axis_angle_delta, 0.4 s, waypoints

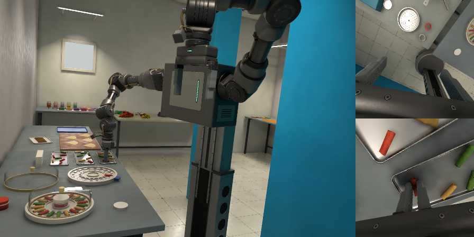R 240 -517 19, 0 0 -100, -53 -85 0, 10. L 488 403 486, 0 0 -100, 0 -100 0, 110. Base. Camera 1010 930 509, -67 -74 -13, -75 66 9

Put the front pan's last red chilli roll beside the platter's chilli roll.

right position: 1.2 2.8 3.5; rotation: 0.03 -0.05 1.00 1.4; gripper: 1.0
left position: 0.0 0.0 0.0
base: 0.0 0.0 0.0
